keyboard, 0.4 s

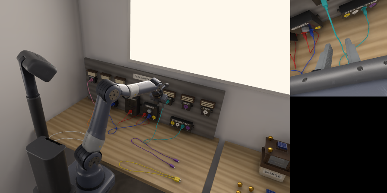R 140 765 1252, 25 88 41, 86 0 -51, 30. Base. Camera 1037, 2 49 87, 100 -4 0

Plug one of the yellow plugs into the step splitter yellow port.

> a19 f63 s94 e25 x3
